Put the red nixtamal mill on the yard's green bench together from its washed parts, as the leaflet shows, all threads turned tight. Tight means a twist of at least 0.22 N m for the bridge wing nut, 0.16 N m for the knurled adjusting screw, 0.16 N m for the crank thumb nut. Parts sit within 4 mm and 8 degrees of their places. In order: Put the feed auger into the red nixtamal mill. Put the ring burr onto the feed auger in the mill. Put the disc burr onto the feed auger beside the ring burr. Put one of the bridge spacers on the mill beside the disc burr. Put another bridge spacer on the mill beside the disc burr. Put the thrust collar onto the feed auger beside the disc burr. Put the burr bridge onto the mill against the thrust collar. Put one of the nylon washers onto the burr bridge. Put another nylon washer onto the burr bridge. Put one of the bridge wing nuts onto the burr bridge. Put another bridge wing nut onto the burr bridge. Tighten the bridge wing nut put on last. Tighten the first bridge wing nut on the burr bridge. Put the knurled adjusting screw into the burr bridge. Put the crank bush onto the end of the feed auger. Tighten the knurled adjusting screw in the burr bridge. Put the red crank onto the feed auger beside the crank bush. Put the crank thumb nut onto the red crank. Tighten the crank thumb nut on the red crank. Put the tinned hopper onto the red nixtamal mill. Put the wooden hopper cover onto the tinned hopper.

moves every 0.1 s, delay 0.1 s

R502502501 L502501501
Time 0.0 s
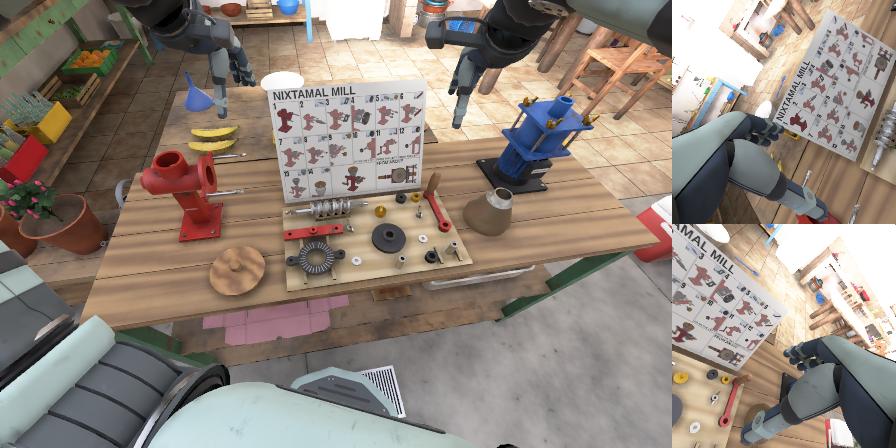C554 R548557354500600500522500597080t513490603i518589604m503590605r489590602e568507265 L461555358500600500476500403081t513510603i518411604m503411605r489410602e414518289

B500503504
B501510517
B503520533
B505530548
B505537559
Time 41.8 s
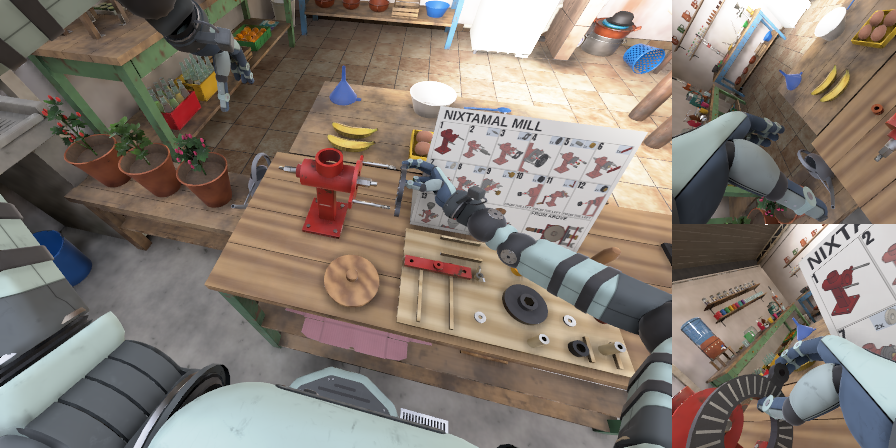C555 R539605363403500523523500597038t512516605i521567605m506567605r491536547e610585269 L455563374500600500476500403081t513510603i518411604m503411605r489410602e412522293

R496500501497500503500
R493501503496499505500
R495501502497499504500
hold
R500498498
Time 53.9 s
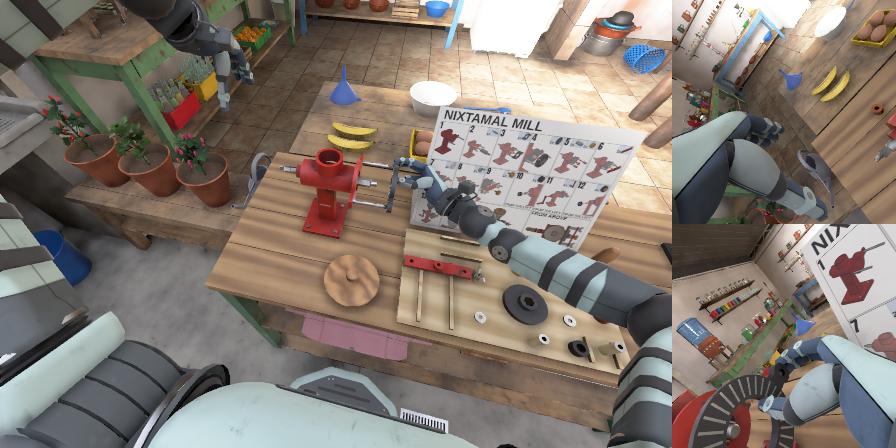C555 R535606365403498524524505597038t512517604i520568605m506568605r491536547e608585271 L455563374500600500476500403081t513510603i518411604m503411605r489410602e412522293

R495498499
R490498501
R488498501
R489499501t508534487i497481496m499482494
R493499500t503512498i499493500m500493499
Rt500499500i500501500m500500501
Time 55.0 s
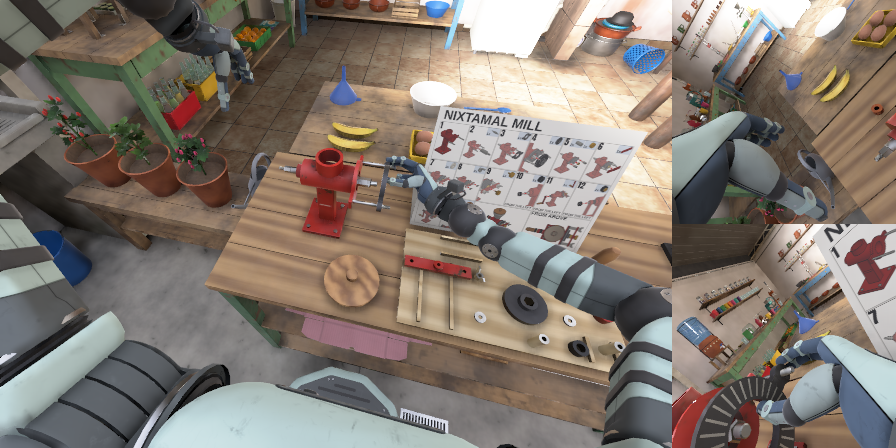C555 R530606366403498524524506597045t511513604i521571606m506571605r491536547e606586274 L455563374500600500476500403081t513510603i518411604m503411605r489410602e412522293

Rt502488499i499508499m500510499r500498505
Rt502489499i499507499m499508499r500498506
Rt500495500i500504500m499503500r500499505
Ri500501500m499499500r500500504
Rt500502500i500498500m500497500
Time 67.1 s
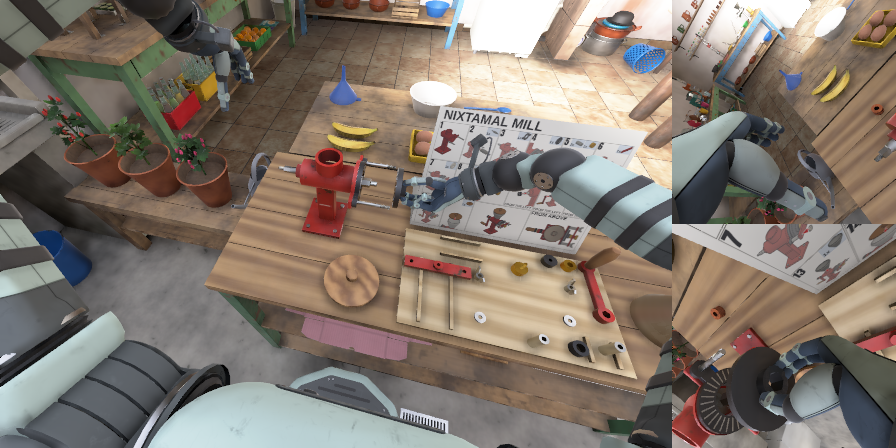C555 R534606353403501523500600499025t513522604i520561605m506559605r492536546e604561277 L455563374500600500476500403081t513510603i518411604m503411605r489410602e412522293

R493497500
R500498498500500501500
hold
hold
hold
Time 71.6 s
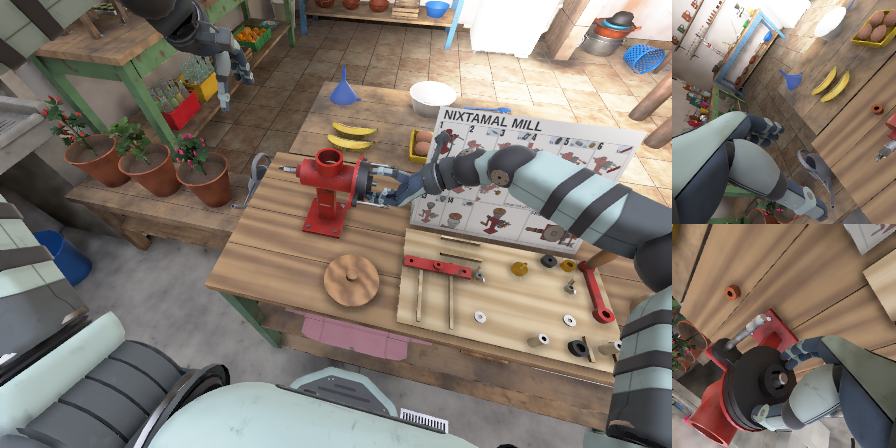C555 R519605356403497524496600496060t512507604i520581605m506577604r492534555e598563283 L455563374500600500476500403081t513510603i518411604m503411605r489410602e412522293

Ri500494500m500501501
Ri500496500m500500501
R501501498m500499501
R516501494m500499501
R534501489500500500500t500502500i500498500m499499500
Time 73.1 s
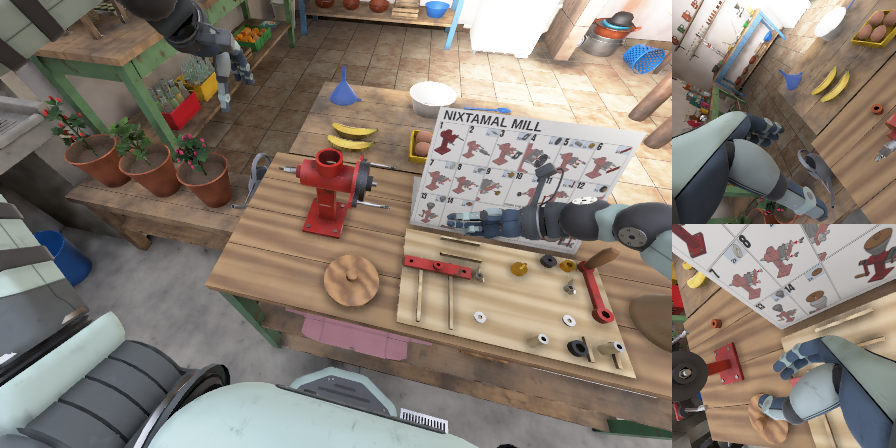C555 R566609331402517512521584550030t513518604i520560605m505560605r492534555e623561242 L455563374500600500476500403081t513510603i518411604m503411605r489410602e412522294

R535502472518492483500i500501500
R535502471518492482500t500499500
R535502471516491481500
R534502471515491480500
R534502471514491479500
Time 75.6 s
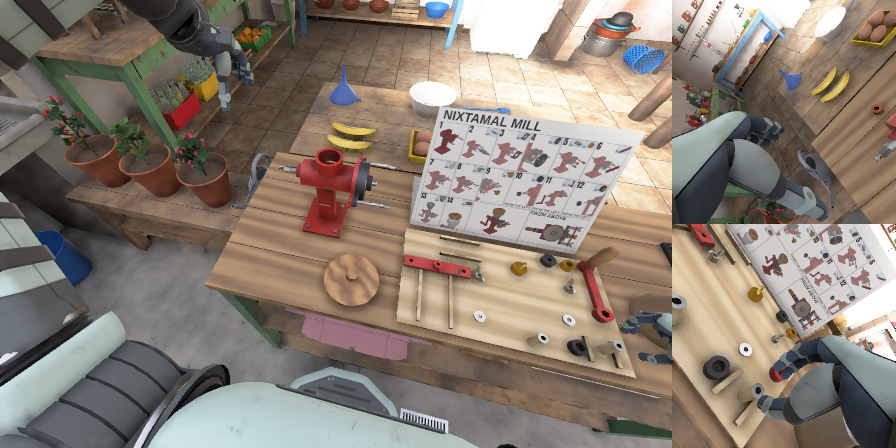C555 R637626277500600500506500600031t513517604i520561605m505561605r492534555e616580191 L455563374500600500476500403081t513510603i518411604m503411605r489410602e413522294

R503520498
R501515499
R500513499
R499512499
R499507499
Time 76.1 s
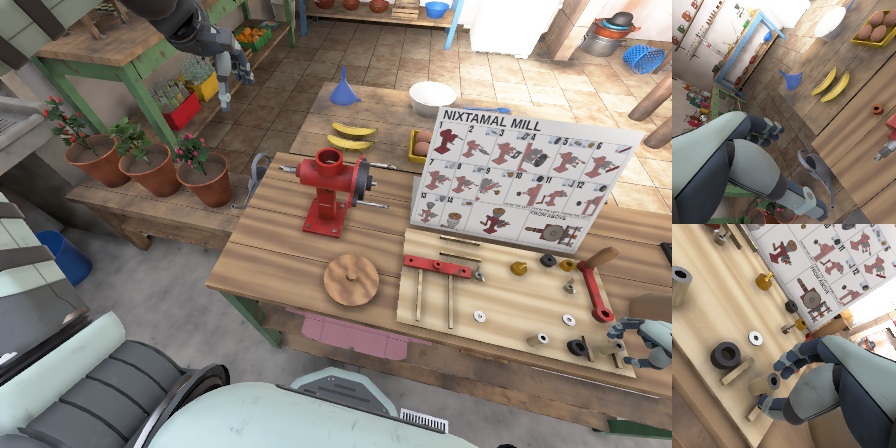C555 R638637276499600500506500600031t513517604i520561605m505561605r492534555e616581190 L455563374500600500476500403081t513510603i518411604m503411605r489410602e412522294

hold
hold
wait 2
R498499501
hold
hold
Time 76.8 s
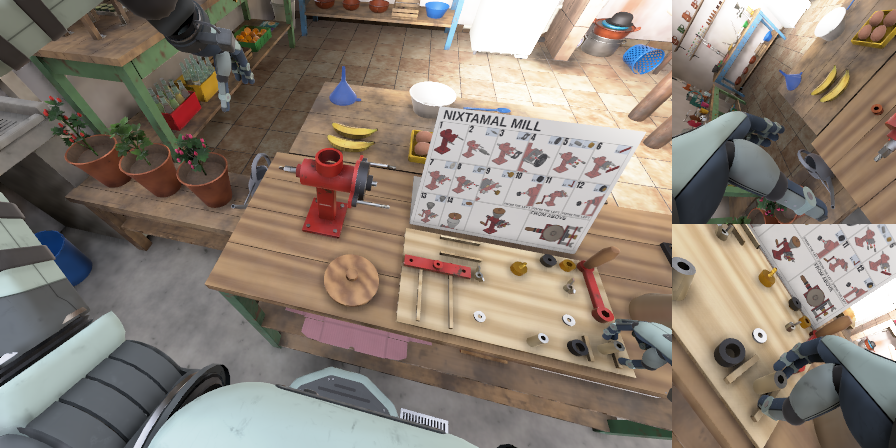C555 R638638277500600500506500600031t513517604i520561605m505561605r492534555e616581190 L455563374500600500476500403081t513510603i518411604m503411605r489410602e412522294

hold
Rt500503500i500497500m500497500
Rt500504500i500496500m500495500
Ri500496500
Rt500503500i500496500m500495500
Rt500503500i500496500m500495500
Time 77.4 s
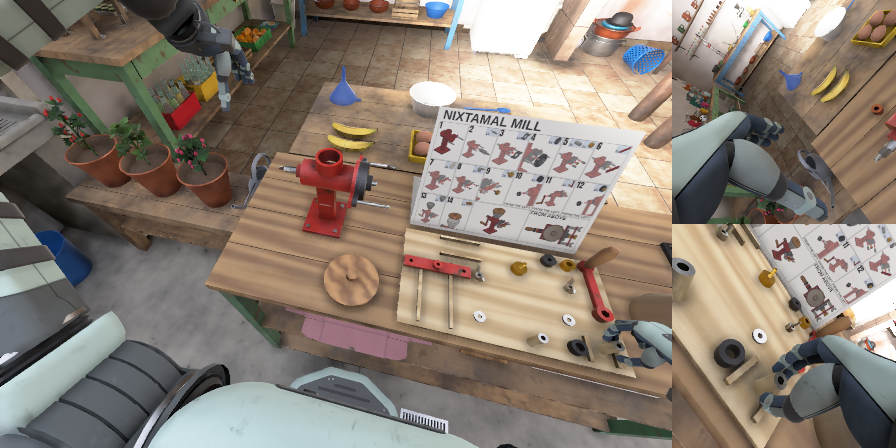C555 R638638277500600500506500600023t513521604i520557605m505557605r492534555e616581190 L455563374500600500476500403081t513510603i518411604m503411605r489410602e412522294

Ri500496500m500495500
Rt500503500i500496500m500495500
Rt500503500i500496500m500495500
Rt500503500i500495500m500495500
Rt500499500i500497500m500501500
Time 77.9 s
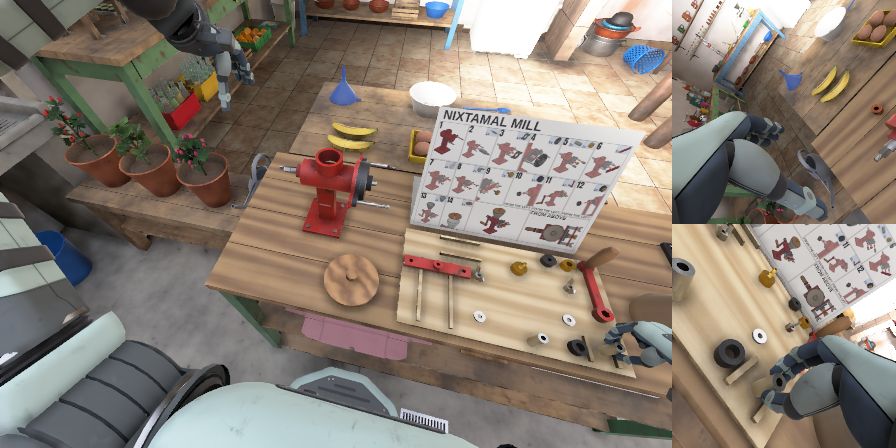C555 R638638277500600500506500600014t513524604i520551606m505549606r492534555e616581190 L455563374500600500476500403081t513510603i518411604m503411605r489410602e412522294

Rt500505499m500498498
Rt501511497i499497498m500495497r500500498
hold
Ri499496498r500500497
Ri499495499
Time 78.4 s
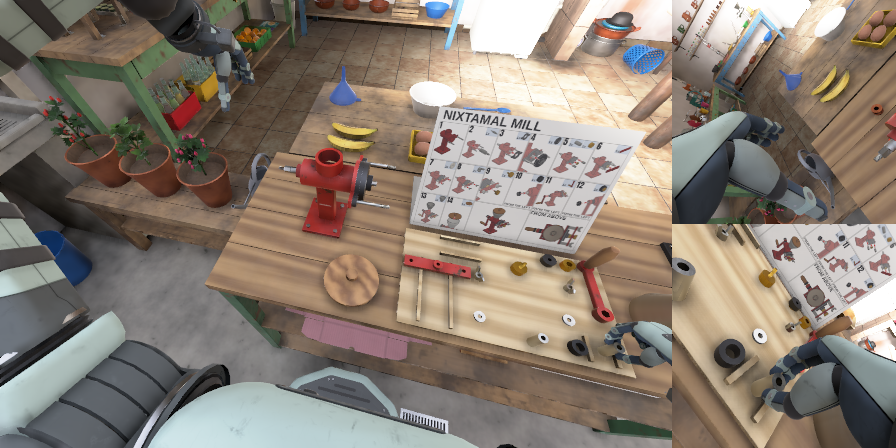C555 R638638277500600500506500600012t513525604i520551605m506549605r492534553e616581190 L455563374500600500476500403081t513510603i518411604m503411605r489410602e412522294

R499498500t500509498r500500498
Rt500510498r500500498
Rt500510497i499494498r500500498
Rm499495499r500500498
R498490500t500511497r500501498
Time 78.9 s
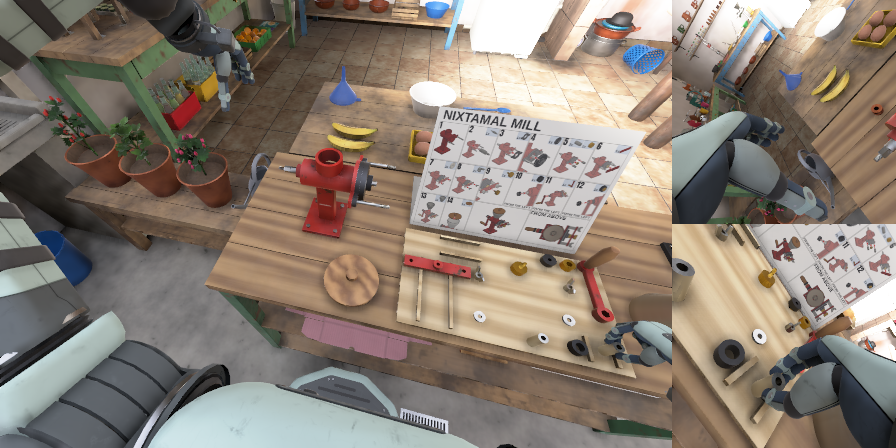C555 R638638277500600500506500600011t513526604i519551605m505549605r492534550e616581190 L455563374500600500476500403081t513510603i518411604m503411605r489410602e412522294

R496473503500501501500t501511497m500495498r500501498
R490468510498504505500
R481475521495507511500i499493498r500501499
R474483529494508514500t501513496m499494497r500501499
R472488532494509515500i499493497r500501499
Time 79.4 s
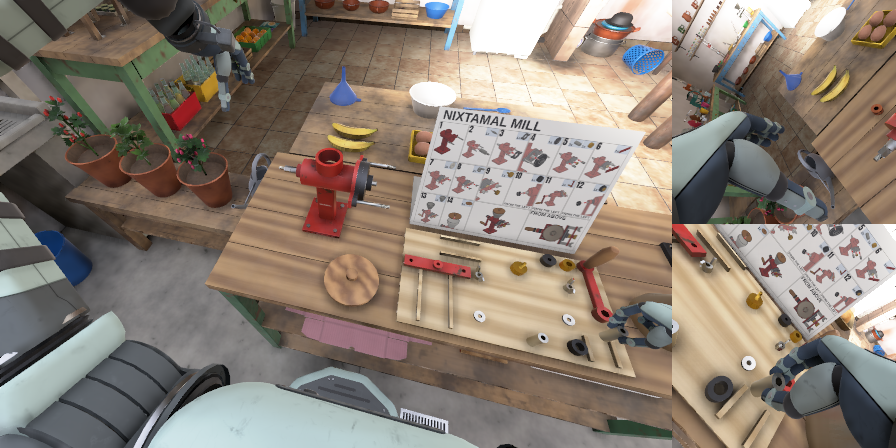C555 R632626284488599496513505599011t513526604i519550605m506548605r492535548e619578196 L455563374500600500476500403081t513510603i518411604m503411605r489410602e413522295

R472491530493510516500
R473492529493510516500m500495498
R472492530494510515500
R472491530494510515500
R472492530494510515500
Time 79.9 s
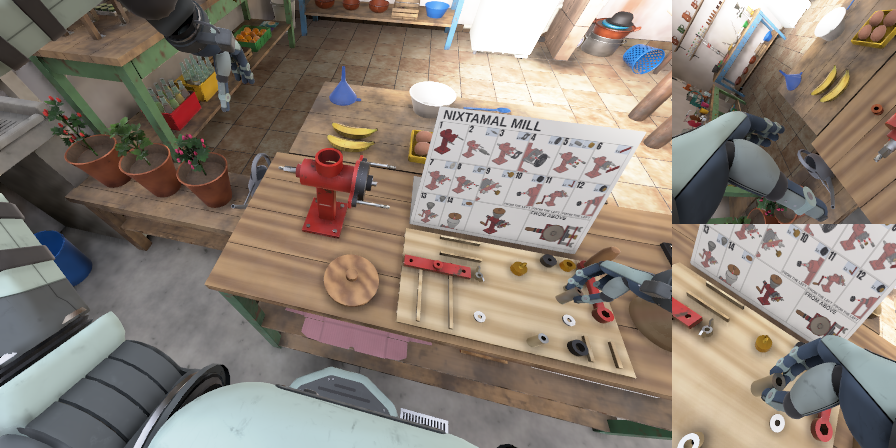C555 R614621302456589489527525593011t513526604i519551605m505548605r492536547e625568218 L455563374500600500476500403081t513510603i518411604m503411605r489410602e412522294

R472492530494510516500
R473492530494510516500
R473493529495510515500
R472493530495510515500
R471492529494509515500
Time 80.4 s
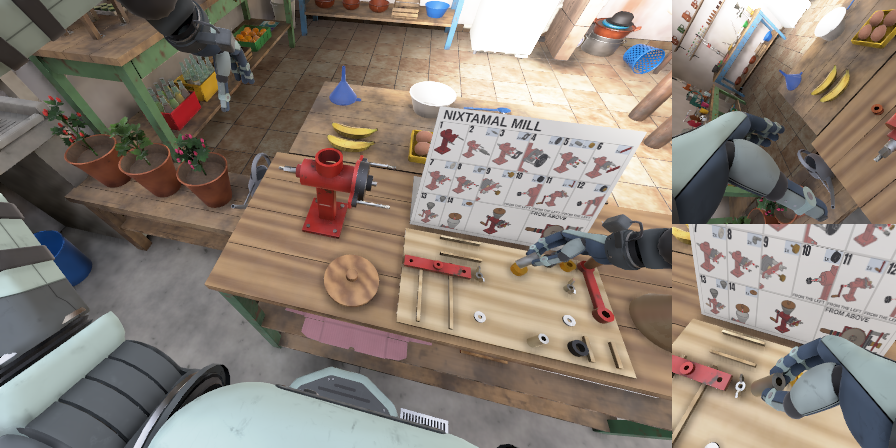C555 R600618317432573490533542584011t513526604i519551605m505548605r492536547e625563232 L455563374500600500476500403081t513510603i518411604m503411605r489410602e412522294

R472492529494509515500
R472493530494510516500
R472493530494510516500e493504528
R472493529495510515500t500513496e492507526
R471493529495510515500e492509525
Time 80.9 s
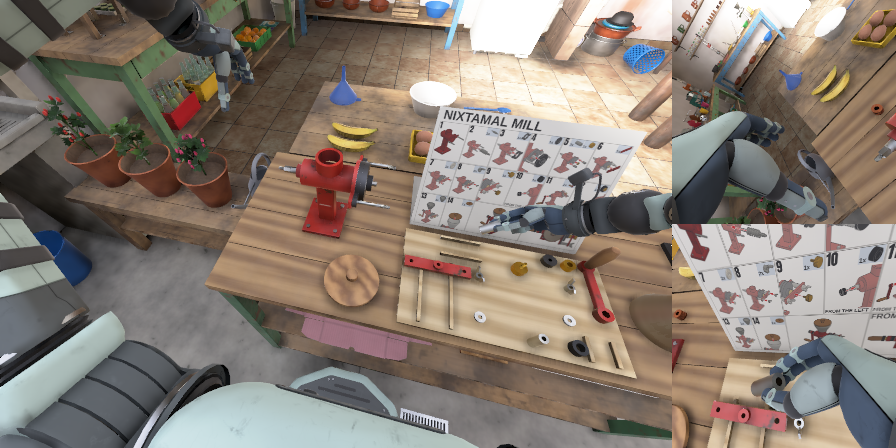C555 R582613336411546498531563571011t513526604i519551605m505548605r492536547e621563250 L455563374500600500476500403081t513510603i518411604m503411605r489410602e412522294

R471493529494510515500
R471493528494510515500
R470493529494510516500
R471493529494510516500
R470493529494510515500
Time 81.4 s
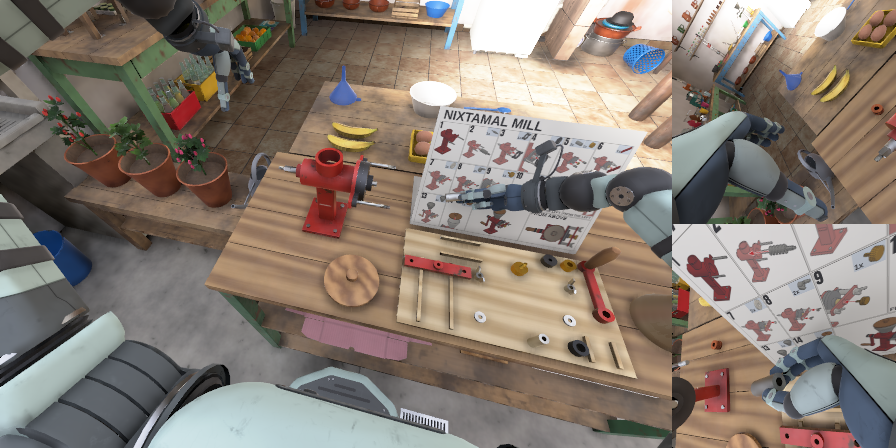C555 R566608353402519511522579557011t513526604i519550605m505548605r492536547e616568263 L455563374500600500476500403081t513510603i518411604m503411605r489410602e412522294

R469494527495509514500
R465494526495509513500
R464495521497507510500
R466497514499503505500
R475498507500501502500
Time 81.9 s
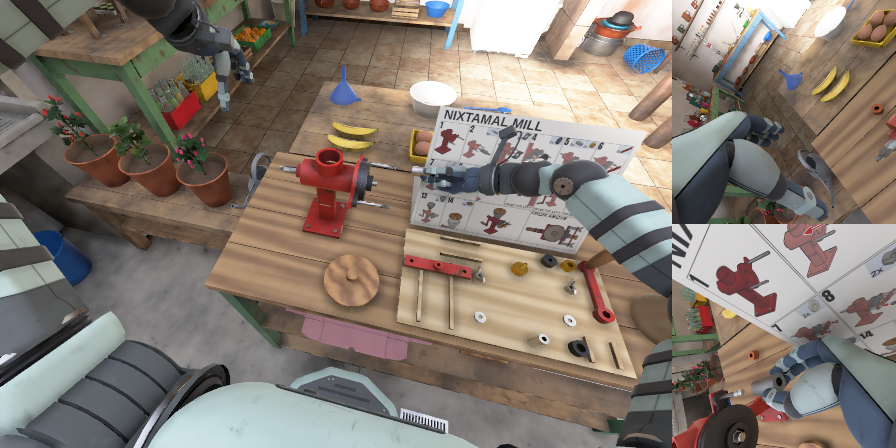C555 R549605366403500523512586549011t513526604i519550605m505548605r492536547e608573273 L455563374500600500476500403081t513510603i518411604m503411605r489410602e412522293

R488499502
hold
R501499498
hold
hold
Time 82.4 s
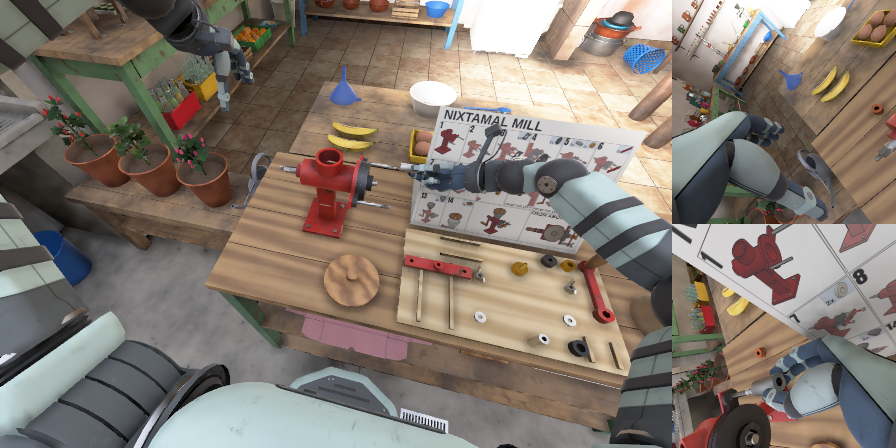C555 R545605367403500523512586549011t513526604i519550605m505548605r492536547e607573275 L455562374500600500476500403081t513510603i518411604m503411605r489410602e412522293

hold
R501500498
hold
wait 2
R497501499
R494503499
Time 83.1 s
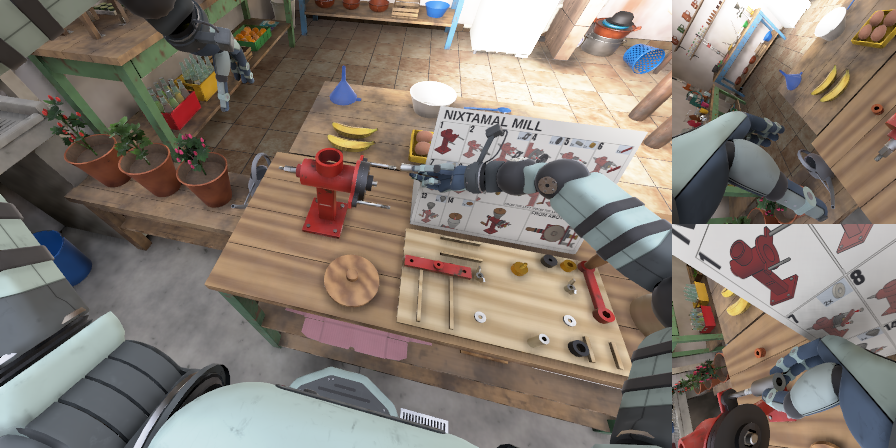C555 R546606366403500523512586549011t513526604i519550605m505548605r492536547e607574274 L455563374500600500476500403081t513510603i518411604m503411605r489410602e412522293

R494502499500500501500
hold
R499499499
R499499499
R497499499
R496499499
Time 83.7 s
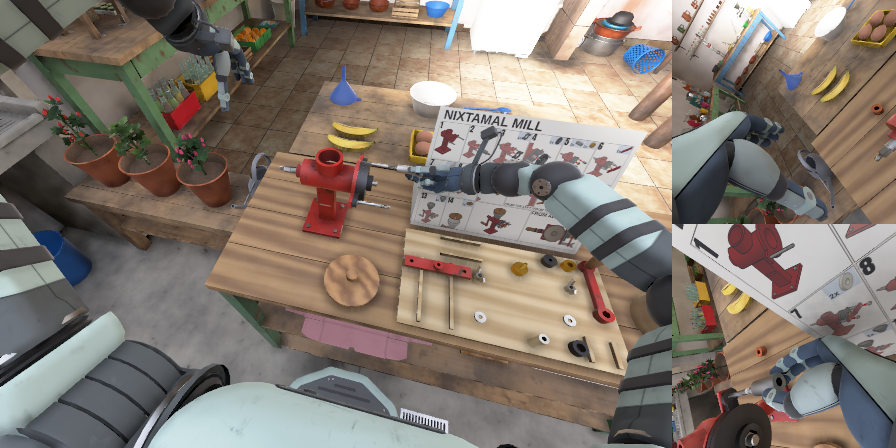C555 R544606367403499523511587549011t513526604i519550605m505548605r492536547e607574275 L455563374500600500476500403081t513510603i518411604m503411605r489410602e412522293

R495499500
R495499500
hold
hold
hold
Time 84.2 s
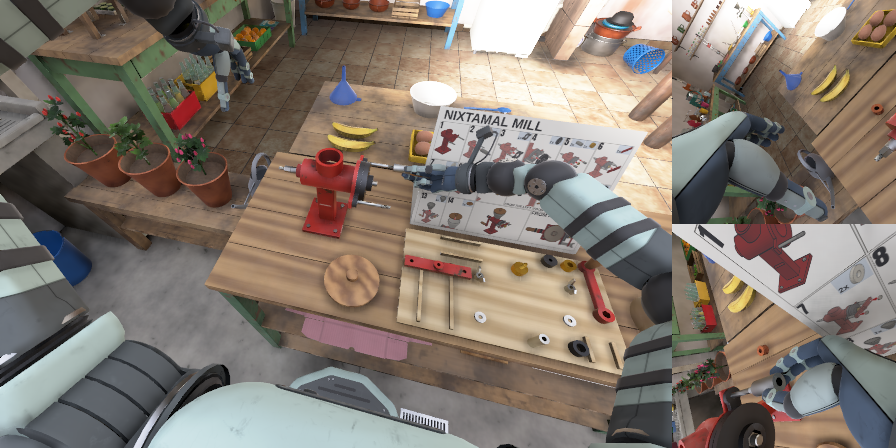C555 R542606367403499523511587549011t513526604i519550605m505548605r492536547e606574276 L455563374500600500476500403081t513510603i518411604m503411605r489410602e413522293

R490499501
R480499503
R475500505
R476500505e486506513
R479499504
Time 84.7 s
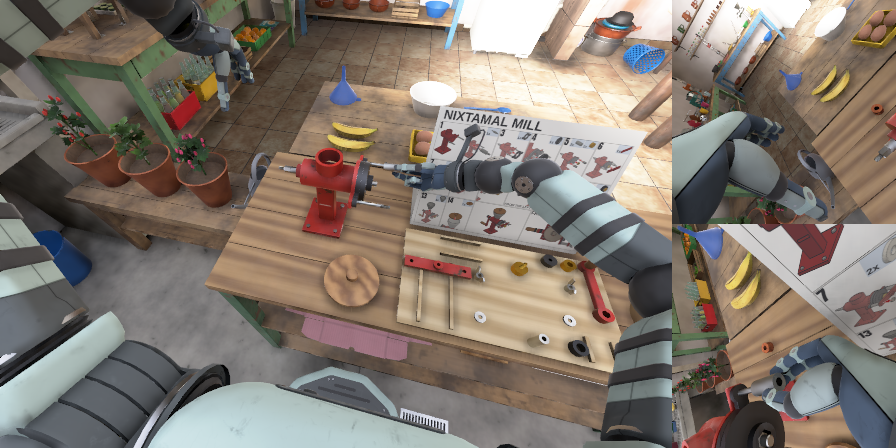C555 R533606369403499523511587549010t513526604i519550605m505548605r492536547e602576280 L455563374500600500476500403081t513510603i518411604m503411605r489410602e412522293

R482500503
R486499502
R490500500t500510497i500495499m500497499
Rt500503499i500498499m500499499
R498499499t500499500i500501500m500501500
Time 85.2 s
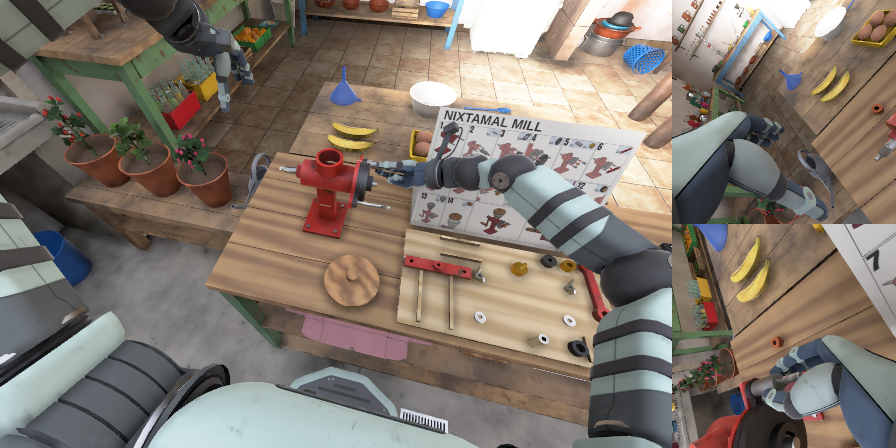C555 R526607371403499523511587549011t513526604i520550605m505548605r492536547e598577283 L455563374500600500476500403081t513510603i518411604m503411605r489410602e412522293

hold
R499499499i499501500m500501500
Rt500499500i500501500m500501500
Rt500497500i500503500m500504500
Rt500493500i500507500m500509500r500499502
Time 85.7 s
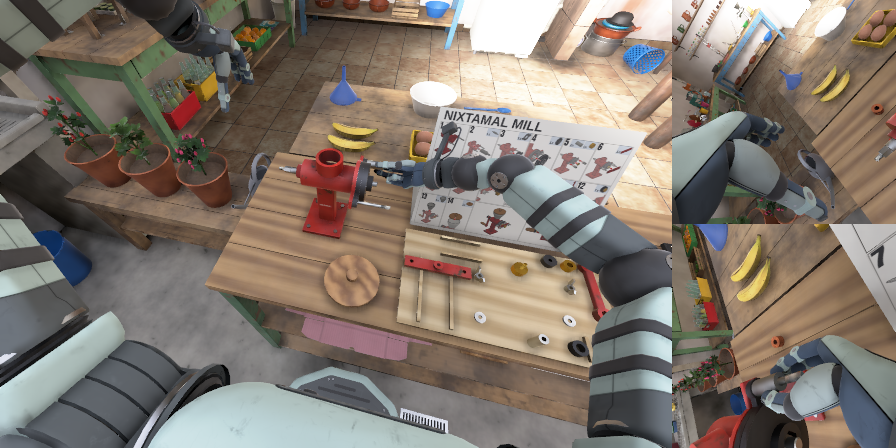C555 R526607371403499523511587549015t512523604i520552605m505550605r492536547e598577283 L455563374500600500476500403081t513510603i518411604m503411605r489410602e412522293

Ri500508500m500511500r500499504
Rr500499504
Rt500499500r500499505
Rr500499504
Rr500499504
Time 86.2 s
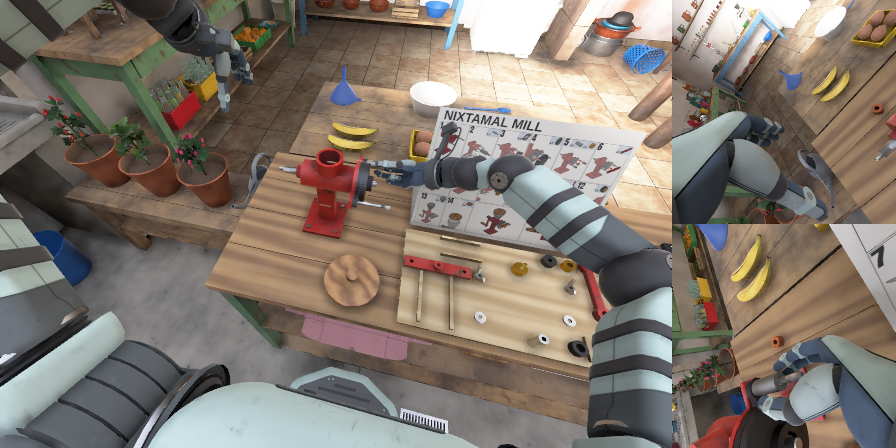C555 R526607371403499523511587549031t512517604i520561605m505561605r492534552e598577283 L455563374500600500476500403081t513510603i518411604m503411605r489410602e412522293

hold
hold
R519499494
R538499488499500499500
R547499481496502495500
